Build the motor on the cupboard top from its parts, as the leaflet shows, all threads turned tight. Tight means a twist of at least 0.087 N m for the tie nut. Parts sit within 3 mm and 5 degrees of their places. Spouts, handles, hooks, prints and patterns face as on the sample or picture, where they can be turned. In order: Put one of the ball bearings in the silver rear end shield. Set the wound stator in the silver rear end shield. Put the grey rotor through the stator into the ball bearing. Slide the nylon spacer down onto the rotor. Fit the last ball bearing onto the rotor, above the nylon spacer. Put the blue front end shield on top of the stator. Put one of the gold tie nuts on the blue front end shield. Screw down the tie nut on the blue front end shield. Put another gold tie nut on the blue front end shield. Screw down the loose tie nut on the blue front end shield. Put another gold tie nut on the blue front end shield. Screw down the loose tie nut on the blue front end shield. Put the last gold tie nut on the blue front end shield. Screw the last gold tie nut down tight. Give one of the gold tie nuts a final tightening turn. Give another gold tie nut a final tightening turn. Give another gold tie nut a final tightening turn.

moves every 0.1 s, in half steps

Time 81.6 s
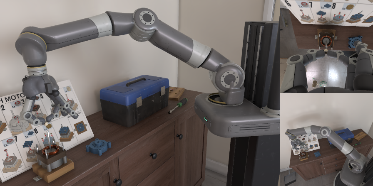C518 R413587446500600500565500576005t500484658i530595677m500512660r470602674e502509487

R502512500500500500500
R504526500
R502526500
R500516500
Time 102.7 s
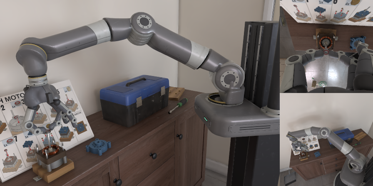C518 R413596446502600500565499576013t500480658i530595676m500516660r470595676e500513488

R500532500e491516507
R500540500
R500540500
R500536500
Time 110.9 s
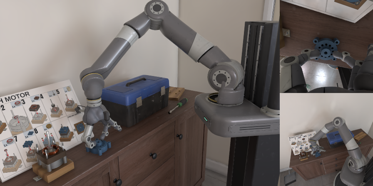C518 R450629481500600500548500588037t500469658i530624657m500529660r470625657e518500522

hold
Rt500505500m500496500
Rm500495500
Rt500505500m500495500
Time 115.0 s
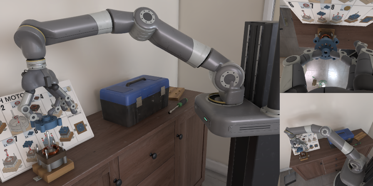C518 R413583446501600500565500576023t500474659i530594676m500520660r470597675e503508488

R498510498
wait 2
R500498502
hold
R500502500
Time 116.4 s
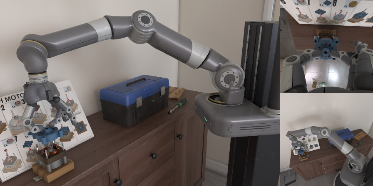C518 R413594446500600501566499575023t500474659i530594676m500520660r470595676e501511489

R500522500
R500522500
R500520502
R500514502e495510510
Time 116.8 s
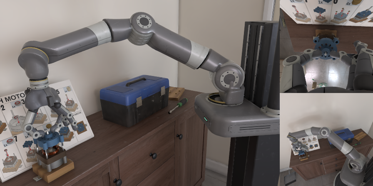C518 R413599446500600501566499575023t500474659i530594676m500520660r470595676e500513489

R500512500
R502512500
hold
R500500502
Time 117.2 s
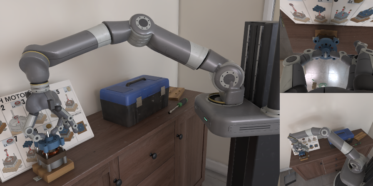C518 R413601446500600501566499575023t500474659i530594676m500520660r470595676e499514490

hold
R500500500
R500502500
R500516500
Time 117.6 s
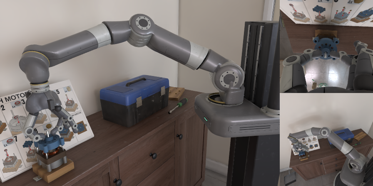C518 R413602446500600501566500575022t500474659i530594676m500520660r470595676e499514490

R500530500
R500532500
R502524500
R502520500
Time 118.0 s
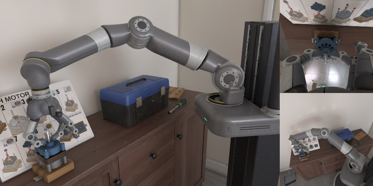C518 R413607446500600501566500575023t500474658i530594676m500520660r470595676e498516491

R500526502
R500530502
R502532502
R500534502
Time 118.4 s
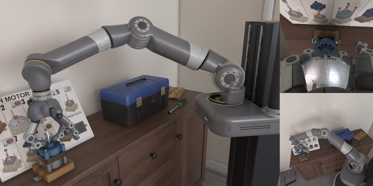C518 R413609446499600500566501575024t500474657i530594676m500521658r470595676e498517491

hold
hold
R502516502
R502502502t500508498m500487497
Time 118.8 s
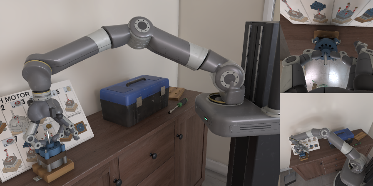C518 R413609446499600500566500575024t500474657i530594676m500521658r470595676e498516491

R502502502t500503499m500496499
R500502500t500499499m500501499
Rt500498499m500503499
Rt500496499m500504499
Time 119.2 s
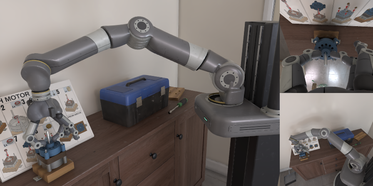C518 R413609446500600501566500575025t500473657i530594676m500521658r470595676e498516490

Rt500496500m500504500
Ri500514493m500504501r500514493
Rt500499501i500517491m500504501r500517491
Rt500499501i500517490m500503501r500517490
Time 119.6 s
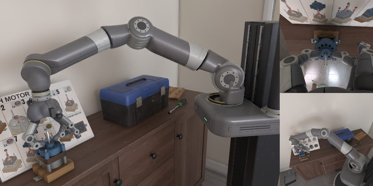C518 R413609446500600501566500575033t500470657i530605671m500526659r470606671e498516490

Ri500514490m500502501r500516489
R500498502i500513490r500513490
R500490502i500510492r500509493
R500476500i500506495
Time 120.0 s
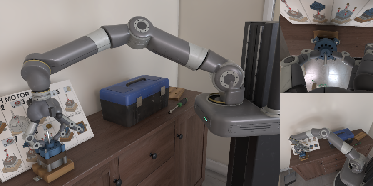C518 R413608446500600501566500575036t500469657i530622660m500528660r470621660e498516490

R502458500r500504496
R502442500r500503497e510482499
R500434500i500501499e510482497
R500438500r500504496e509484493
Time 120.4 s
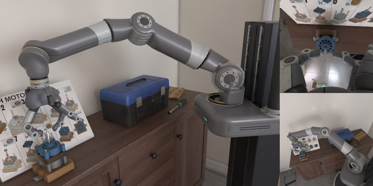C518 R413596446500600501566500575036t500469658i530624658m500528660r470622660e501512490

R500462498r500504496e505490492
hold
Rr500504496
Rr500503497
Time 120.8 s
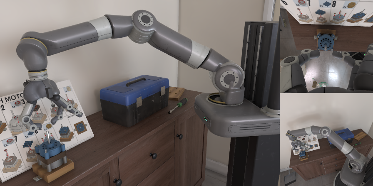C518 R413591446500600501566500575036t500469658i530625657m500528660r470622659e501511489

R502496502t500504500m500496500
R505484507t500505500m500495500
R512470517
R532464544500498500500t500504500m500495500
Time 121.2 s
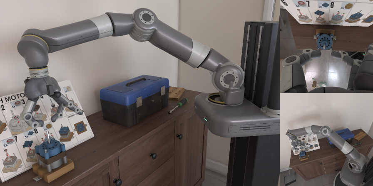C518 R414588448500600501566500575028t500473657i530625657m500524660r470621660e503508490

R551464570m500495500
R562466585500498504500t500503500
R567468589499498510500t500503500e586424577
R567472585499498514500t500504500
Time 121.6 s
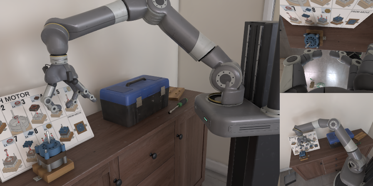C518 R427581465495600501564503576020t500476658i530625657m500519660r470621660e519492505

R564474583498496518500t500500499m500498499r500503497
R559478574500496520500t500500499m500500501
R555480568502498520500t500501499i500499500m500497499
R553482566504498521500t500505498i500495504m500493497r500501499
